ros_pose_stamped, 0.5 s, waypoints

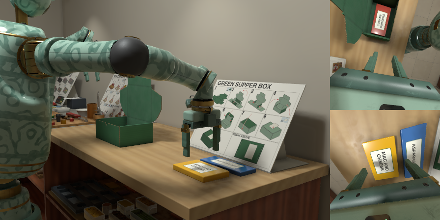R 461 -497 71, 1 1 -100, 100 -5 1, 106. L 461 227 262, -1 -35 -94, -100 4 0, 40. Base. Camera -249 -1223 327, 61 78 -13, 79 -62 0
right_pose: {position: {x: 0.4606, y: -0.4967, z: 0.0713}, orientation: {x: 0.724, y: 0.689, z: 0.005, w: 0.001}}
right_gripper: {position: 0.1061}
left_pose: {position: {x: 0.4609, y: 0.2272, z: 0.2620}, orientation: {x: 0.681, y: -0.711, z: 0.123, w: 0.126}}
left_gripper: {position: 0.0405}
base: {forward: 0.0000, left: 0.0000, turn_left: 0.000}

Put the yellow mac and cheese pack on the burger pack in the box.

right_pose: {position: {x: 0.4534, y: -0.5003, z: 0.0149}, orientation: {x: 0.736, y: 0.677, z: 0.003, w: 0.000}}
right_gripper: {position: 0.1084}
left_pose: {position: {x: 0.4610, y: 0.2274, z: 0.2618}, orientation: {x: 0.681, y: -0.711, z: 0.123, w: 0.126}}
